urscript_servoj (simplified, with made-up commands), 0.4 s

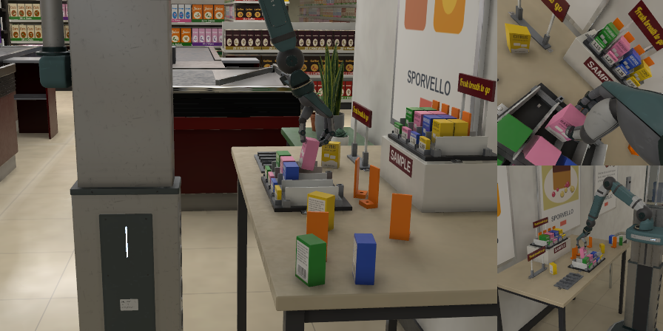R joints 91 49 112 -6 -2, 66 -502 990, -2 20 -98, 2 -98 -20, 32, tips 16 22 124, 22 69 126, 4 70 125. Torso joints 859. Base. Camera -1682 -214 1348, 97 -6 -24, -6 -100 1
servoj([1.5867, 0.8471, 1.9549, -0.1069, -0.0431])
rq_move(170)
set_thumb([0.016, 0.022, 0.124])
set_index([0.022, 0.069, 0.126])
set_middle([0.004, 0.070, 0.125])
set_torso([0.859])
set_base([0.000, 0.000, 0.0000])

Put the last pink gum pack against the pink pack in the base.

servoj([1.5877, 0.9358, 1.9410, -0.1819, -0.0360])
rq_move(209)
set_thumb([0.017, 0.030, 0.123])
set_index([0.021, 0.064, 0.125])
set_middle([0.004, 0.068, 0.125])
set_base([0.000, 0.000, -0.0002])
